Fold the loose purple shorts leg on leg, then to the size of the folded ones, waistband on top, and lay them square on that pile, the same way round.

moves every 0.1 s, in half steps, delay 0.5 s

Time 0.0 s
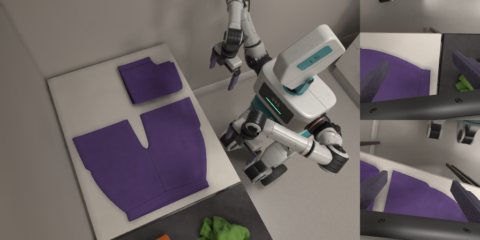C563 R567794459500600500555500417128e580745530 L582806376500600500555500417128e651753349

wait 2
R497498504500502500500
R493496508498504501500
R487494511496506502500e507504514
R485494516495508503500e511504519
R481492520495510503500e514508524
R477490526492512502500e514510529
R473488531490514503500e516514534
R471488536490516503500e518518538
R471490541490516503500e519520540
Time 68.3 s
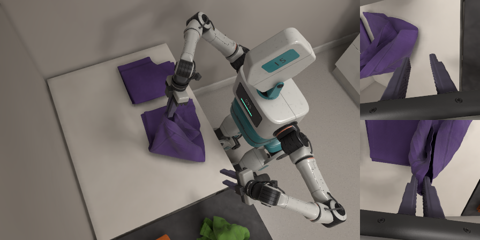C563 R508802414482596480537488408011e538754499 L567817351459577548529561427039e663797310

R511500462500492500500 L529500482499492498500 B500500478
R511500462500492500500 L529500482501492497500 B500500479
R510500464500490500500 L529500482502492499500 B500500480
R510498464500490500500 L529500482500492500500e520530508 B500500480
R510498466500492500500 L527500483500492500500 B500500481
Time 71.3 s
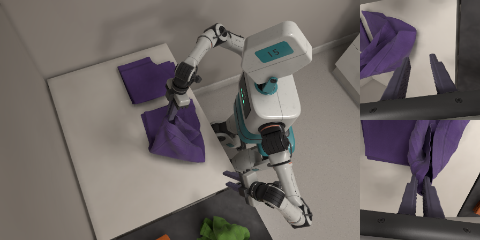C563 R510802410483596480540488409011e556757488 L570817349457577547531562428039e645825312

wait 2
R497500504497498499500 L499498503
R497502508495498498500 L498496505497500499500e501486497
R496506511495500498500 L497494508495500498500e502480495
R494506512495500498500 L495492509e497480495
R493508514492500497500 L494492510496500497500
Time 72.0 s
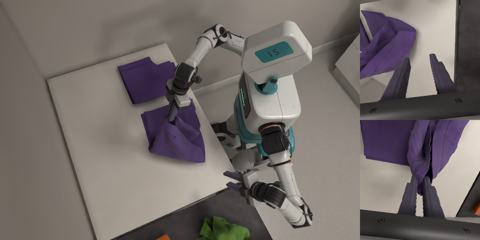C563 R510802409483596479540488409011e556757487 L571817349457577547532562428039e645825313

R493510517491500495500 L493492512495500498500
R492512520491500495500 L493492514495500498500
R491514522489500496500 L492490515495500498500
R490518525489500496500 L491490518495498498500
R487522528489500496500 L489490519494498496500
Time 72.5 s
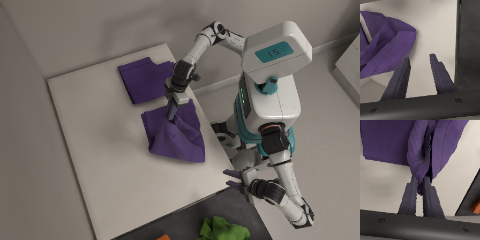C563 R509803412484596476541484410011e555758492 L570816350457578545532560426039e645822312

R485526529489500496500 L487490519494500496500
R485530534488500494500 L486490522494500496500
R484532536488500494500 L487490524494500496500
R482534537488500494500 L486492527492500497500
R482538537488500494500 L484494527492500497500
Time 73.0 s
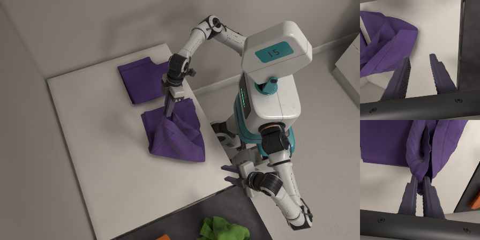C563 R506808418488593466540473412011e550762506 L568813355459582540534554423039e639815309

R483540539487500495500 L483494528492500497500
R483538539488502497500 L483494530494500496500
R483536539488502494500e503532547 L482496531494500496500
R482536537488500494500e505530542 L482498531492500497500
R482538537487500495500 L481500534493500495500
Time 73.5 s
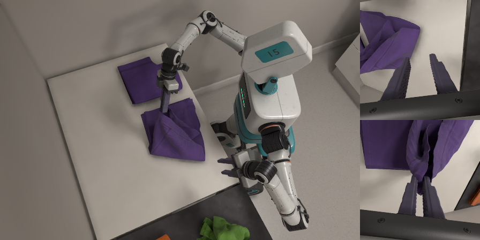C563 R502816427492589455538461416011e547771521 L564810361462586534536547420039e630806307

R484536536487500495500 L480500536493500495500
R484534536487500495500 L480500536493502495500e459456511
R483534535488502494500 L480500536492502493500
R483536535488502494500 L478498537493500495500
R484534532489500496500 L476500538493500495500
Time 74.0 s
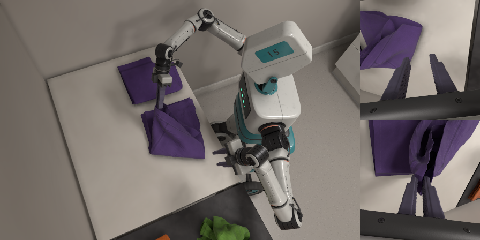C563 R497827438496583445536450421011e547781534 L559809370465590527538540417039e619795307

R486532531488500497500 L476500538493502495500
R487530528488500494500 L479500539494502496500
R487530528488502494500 L479500539494500496500
R490528525489502496500 L480500536496500495500
R491526522492500497500 L479500535496500495500
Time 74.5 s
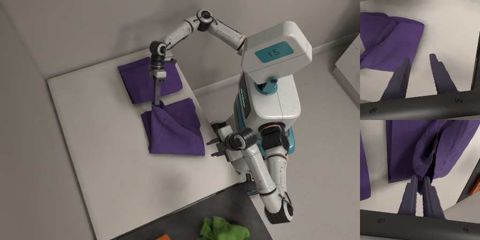C563 R493836447499577436533440427011e548790541 L554809379471593521540532414039e608785310

R491522518492500497500 L480500532496500495500
R491520518492500497500 L482500531496502495500
R492518515492500497500e502542504 L483500528495502498500e475474527
R493518512494500496500e502554499 L485500525495500498500
R494516512495502498500e505550502 L488500521
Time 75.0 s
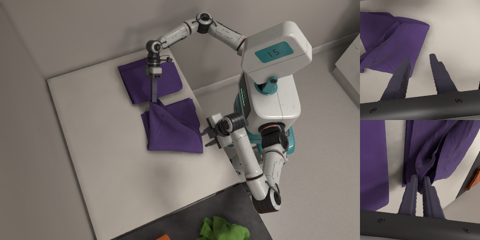C563 R489845455501569428530431434011e550800547 L548809389476596515540524412039e595776318

R496512511495502498500e505538502 L489500519499500498500
Re502522499 L494500510
hold
hold
R500502500
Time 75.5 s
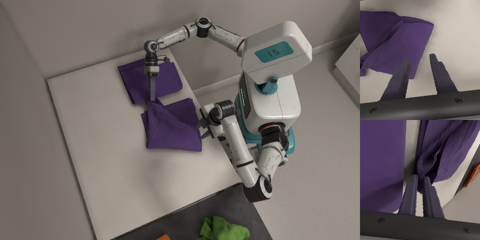C563 R487851459504563422527425440011e551812548 L542809398480597510541518410039e585768327

hold
hold
hold
hold
L500504504500506500500
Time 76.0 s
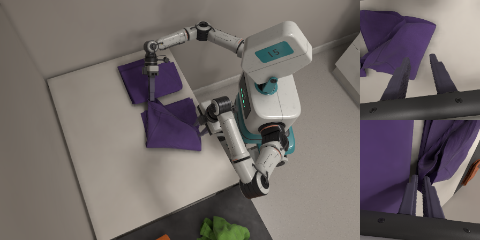C563 R487852460503562421526423441011e551815548 L541810400480597510541518410039e584767328

L502508508497510499500
L502512508497512499500
L503516510497516499500
L503518510497518499500
L502520513497520499503
L502520513497522499500
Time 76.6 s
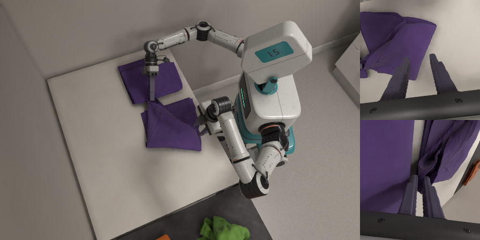C563 R487852460503562421526423441011e551815548 L541810401481598510537517409039e583768329

L502522513496522500500
L502524514496524500500
L503526516497526499500
L502528514497528499500
L502528514495530498500
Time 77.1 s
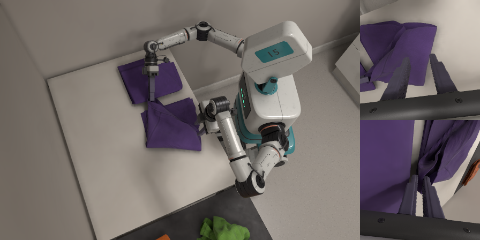C563 R487852460503562421526423441011e551815548 L542815404483598511521514403042e580770329

L502528514495530498500e485506510
L502530514496530500503e488506508
L503532512496530500500
L503532512495532498500
L503532510495532498500
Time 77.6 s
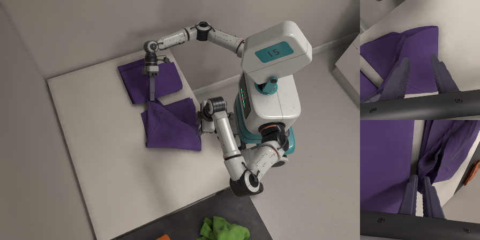C563 R487852460503562421526424441011e551815548 L543823408487599510495510401042e576773332

L503532510495532498500
L502532508496532500500
L502534508496532500500
L503534505495532498500
L503532505495532498503e488508508
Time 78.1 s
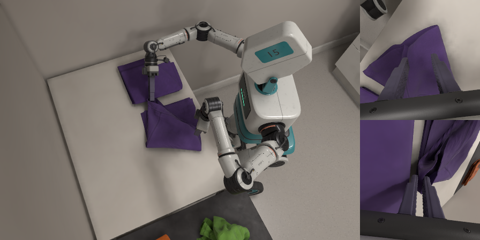C563 R487852460503562421526423441011e551815548 L543831411491599509469506405045e572775334

L502532504496532500500
L501530502496530500500
L500530500496526497500
L500530500497520499500
L500530500498510501500
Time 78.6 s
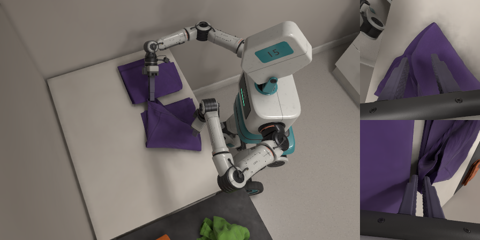C563 R487852460503562421526423441011e551815548 L544841413495600506439502421045e567780337

L500528500
L500526500500500500500
L500524500
L500522500
L500522500
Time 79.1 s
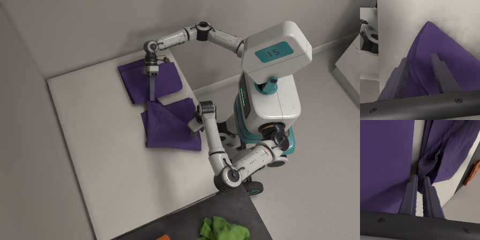C563 R487852460503562421526423441011e551815548 L544849413496600504423500436048e564784338

L500520500
L500516500
L500514500
L500512500
L500508500
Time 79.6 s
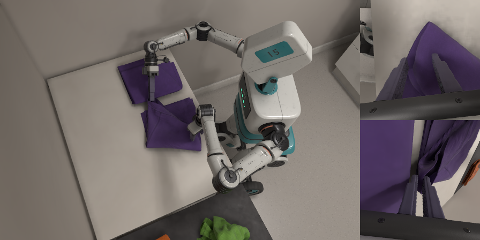C563 R487852460503562421526423441011e551815548 L544856413497600504423500436048e563788337

hold
hold
hold
L500502500503500492500
L500504500508500485500
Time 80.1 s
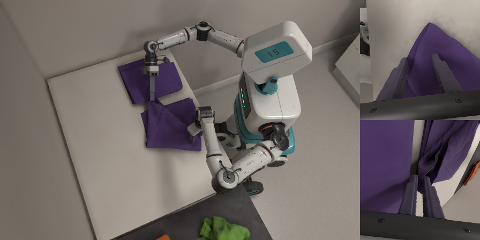C563 R487852460503562421526423441011e551815548 L544859413496600504423500436048e563789337

L500504500510500484500
L499504498511502486495
hold
L499508498503500496490
L498508496
L500508496499500498493
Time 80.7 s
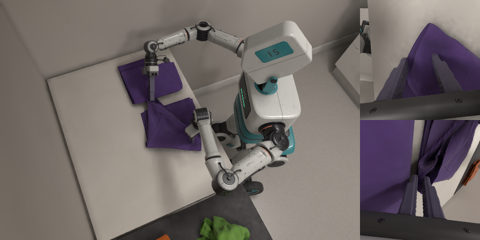C563 R487852460503562421526423441011e551815548 L544860413503600508424508436048e563791336

L498508496
L501506497499500498496
L498508496
L501508497501500497494
L500508496e505494496
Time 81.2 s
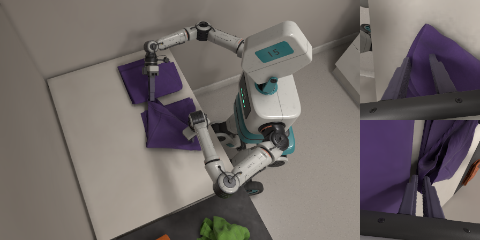C563 R487852460503562421527423441011e551815548 L543860413508599512424513437032e564793334

L500508496499500498495e502494499
L500508496e498506501
L501508497499500498495e499506498
L498508496
L498508496500500500495
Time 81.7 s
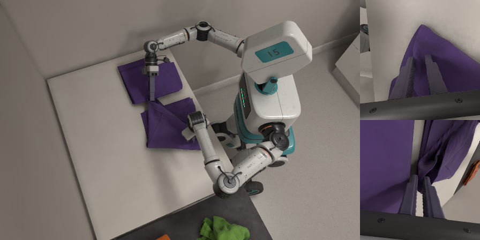C563 R487852460503562421526423441011e551815548 L543860412508599512424514437022e565793334

L500508496
L499508494
L497508495499500498500
hold
hold
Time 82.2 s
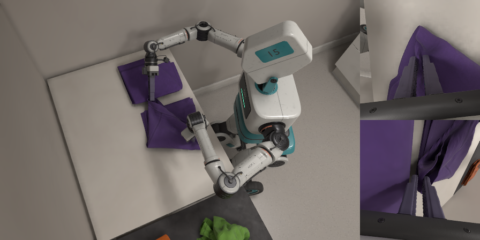C563 R487852461503562421527423441011e551815548 L542860412508599512424514437008e565793334

hold
hold
hold
hold
hold
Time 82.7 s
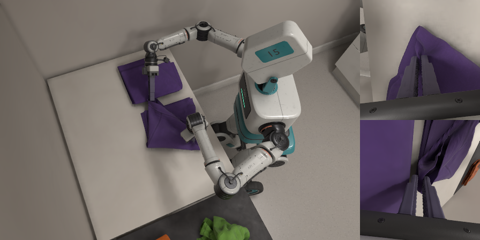C563 R487852460503562421527423441011e551815548 L542860411508599512424514437008e565793333

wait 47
L500502496
L501494493499500503500
L501488493500498504500
L500480496503498505495
L500474496503498505500
L500470496503498505500
L498468496503500507500
L496468495502500508500
L496466495502498508500
L495464498504498509500
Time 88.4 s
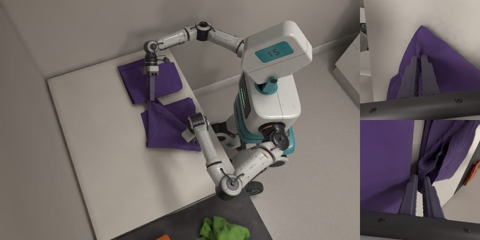C563 R487852460503562421526423441011e551815548 L542856410505599513424512436007e568791331

L494464501504498509500
L492464502504498509500e515482490
L490464503506498508500
L488464503507498510500
L487464504505498511500
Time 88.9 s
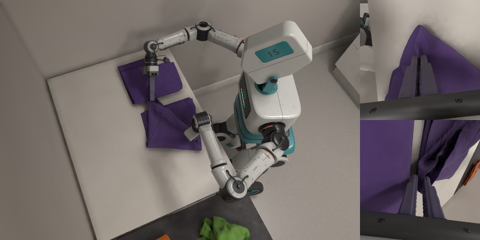C563 R487852460503562421526423441011e551815548 L541848409498599515424509436004e571789329

L487466504505498511500
L487468504504498509500
L487468504504498509500
L486472507504498509500
L486474507506498508500
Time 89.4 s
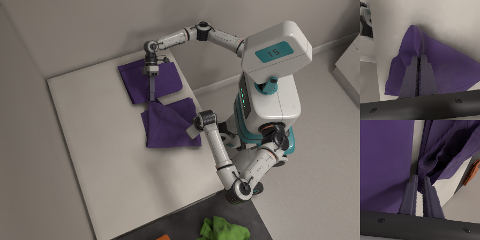C563 R487852460503562421526423441011e551815548 L539838409489597521425506434004e574785327

L487476506505498506500
L489480505503498507500
L490484507
L492486506502500504500
L495492503502500504500
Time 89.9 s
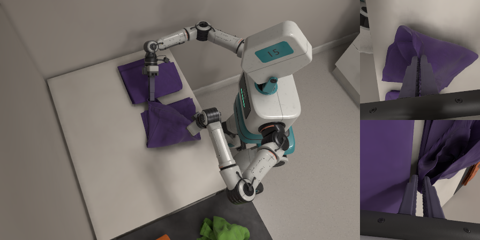C563 R487852460503562421526423441011e551815548 L535829410480595525426502433004e576783326

hold
hold
hold
hold
hold
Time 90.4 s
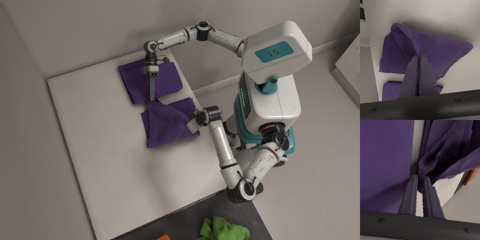C563 R487852461503562421526423441011e551815548 L532824412475593527426500432004e576782327

R500500500500500500517 L499500503
L496502506
L495504509
L494504510
L493502508
L495500507
R499496507
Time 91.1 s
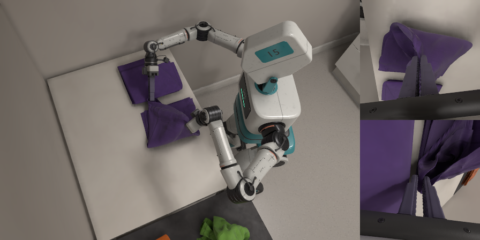C563 R487852460503562421526423441017e551815548 L531824413474593528426500432004e576782327

R495492513
R493490519e503508501
R496488520e502510499 Le504494500
R497488521e500508500 L500500500
R497484521
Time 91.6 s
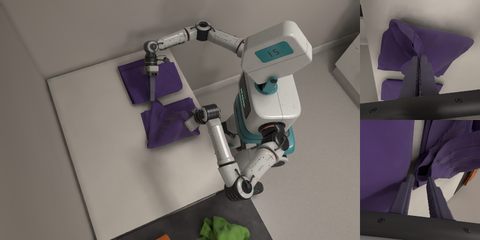C563 R487852461503562421526423441028e551815548 L530825415474593528427500432004e574782328

R501484520
R503482516
R509480514504500503500
R512480512508502507503
R518478509512504512500
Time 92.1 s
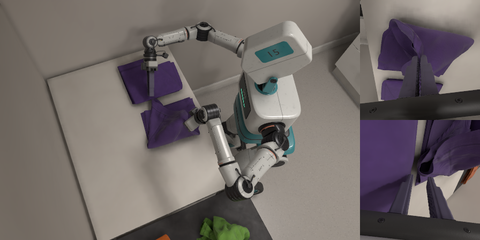C563 R485848467503562421526423441028e552816548 L530825415474593528426500432004e574781328

R525478506513504514504
R532476502514506515500
R536476501516506515500
R540474496516506515500
R541474494516506515503
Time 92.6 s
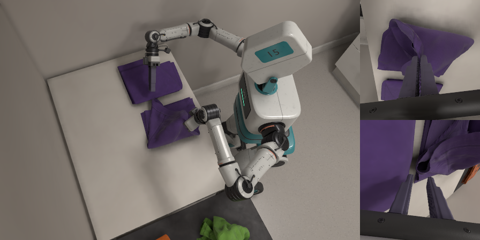C563 R488843470499566425529428437028e555813553 L530825415474593528426500432004e574781328

R542478491517504516500
R543484488517504516500
R540490485516504515500
R536494483516502515500
R534498479516500515500
